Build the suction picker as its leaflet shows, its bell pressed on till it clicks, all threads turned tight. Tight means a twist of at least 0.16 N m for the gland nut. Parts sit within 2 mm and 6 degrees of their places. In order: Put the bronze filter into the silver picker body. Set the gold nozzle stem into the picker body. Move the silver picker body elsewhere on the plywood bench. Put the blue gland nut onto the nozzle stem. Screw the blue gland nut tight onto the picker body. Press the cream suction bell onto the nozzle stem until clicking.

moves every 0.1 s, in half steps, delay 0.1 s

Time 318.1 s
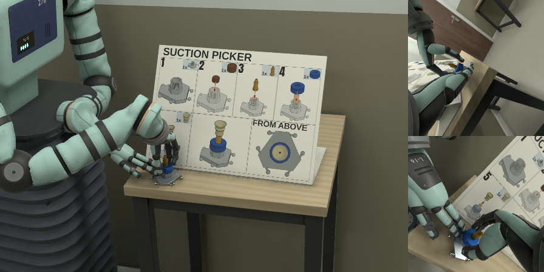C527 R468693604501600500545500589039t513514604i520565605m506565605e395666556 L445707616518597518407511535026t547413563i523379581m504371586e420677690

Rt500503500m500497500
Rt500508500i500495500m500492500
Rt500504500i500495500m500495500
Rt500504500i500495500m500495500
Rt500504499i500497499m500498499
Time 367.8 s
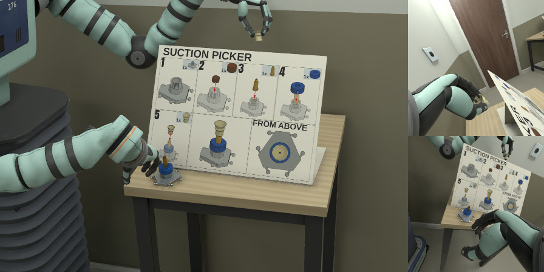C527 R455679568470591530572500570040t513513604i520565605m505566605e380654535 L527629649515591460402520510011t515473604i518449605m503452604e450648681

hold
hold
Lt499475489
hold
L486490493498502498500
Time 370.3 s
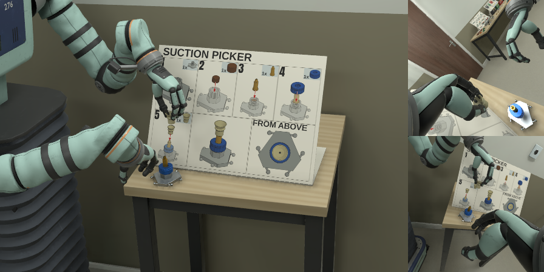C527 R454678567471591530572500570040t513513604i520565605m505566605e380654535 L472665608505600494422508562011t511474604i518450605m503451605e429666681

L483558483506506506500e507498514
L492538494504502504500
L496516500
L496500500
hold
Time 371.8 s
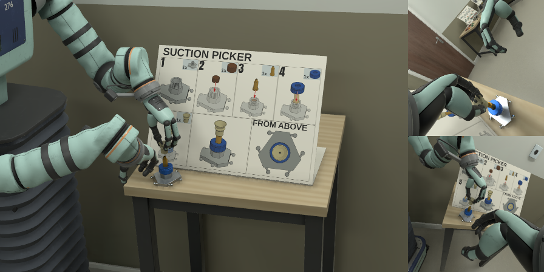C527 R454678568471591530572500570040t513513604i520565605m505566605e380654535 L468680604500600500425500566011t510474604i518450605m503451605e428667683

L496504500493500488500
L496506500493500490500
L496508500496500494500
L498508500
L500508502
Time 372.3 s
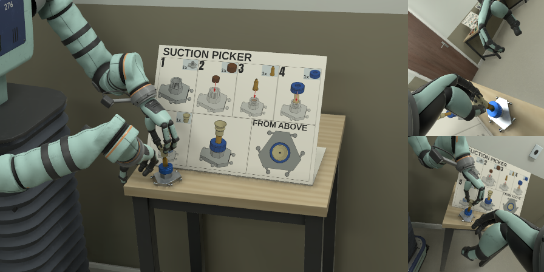C527 R454678568471591530572500569040t513513604i520565605m505566605e380654535 L468682603507600496425508566011t510474604i518450605m503451605e427668686

L500508502
L500512502t504474489
L500514502
L500516502
L500516502
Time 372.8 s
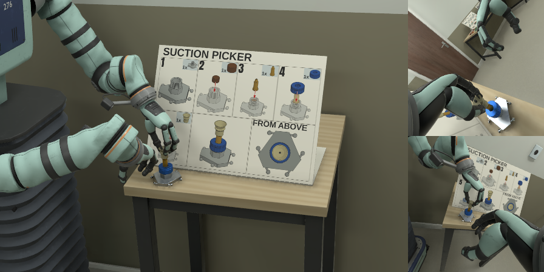C527 R453678568471591530572500569040t513513604i520565605m505566605e380654535 L467683603507600495425509566011t510474604i518450605m503451605e427668687

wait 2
L500506502
L500502502t504480493i499512496m501510496
Lt501493498i500504499m501503499
Lt500501500i500499500m500499500
Li500499500
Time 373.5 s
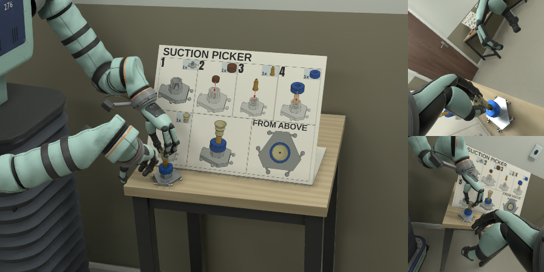C527 R454678568471591530572500570040t513513604i520565605m505566605e380654535 L468684603507600495425508566013t510475604i518449605m503450605e426668687

Lt500501500i499498500m499498500
Lt500502500i499498500m499498500
Lt500505500i500494500m500493500
Lt502512500i501487500m501485500
Lt502512500i502485499m502484500
Lt502508500i502491500m502490500
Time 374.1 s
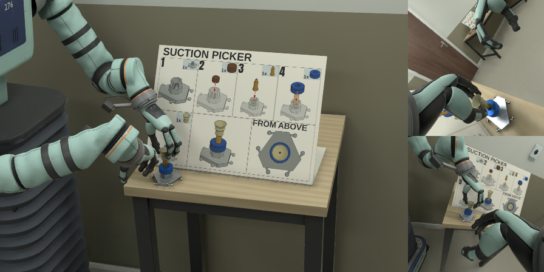C527 R454678567471591530572500570040t513513604i520565605m505566605e380654535 L468684603507600496425508566031t511483604i518439605m503440605e426668687

hold
Lm501500500
hold
hold
L498472502t501501501i500499500m501499500
L494448502
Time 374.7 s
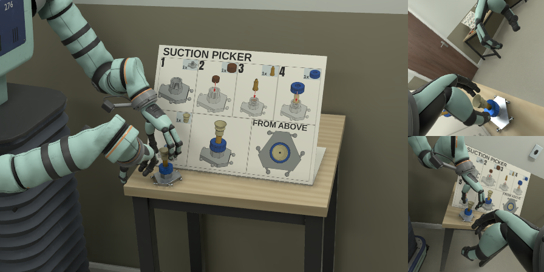C527 R454678568471591530572500569040t513513604i520565605m505566605e380654535 L468684604507600496425508566043t512489604i520433605m505433605e426668687

L480444501
L464446500e497500478
L454448499e509494485
L452452499e519488489
L470470500e514492493
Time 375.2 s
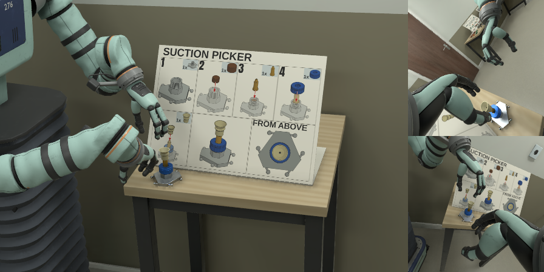C527 R454678567471591530572500570040t513513604i520565605m505566605e380654535 L460669603507600495425509566045t513490605i520432605m506432605e427668682

hold
L498496502
hold
hold
hold
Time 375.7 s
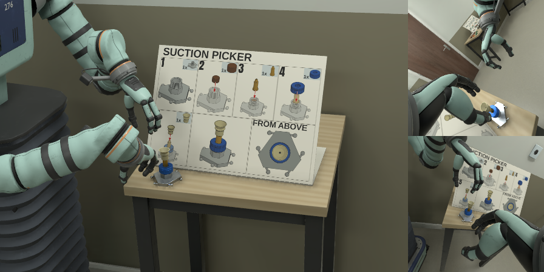C527 R454678568471591530572500570040t513513604i520565605m505566605e380654535 L457667603507600496425508566045t513490605i520432605m506432605e428667681

hold
hold
hold
hold
hold
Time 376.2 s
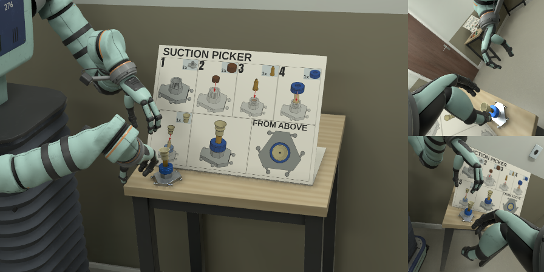C527 R454678567471591530572500569040t513513604i520565605m505566605e380654535 L457667603507600496425508566045t513490605i520432605m506432605e428667681

done
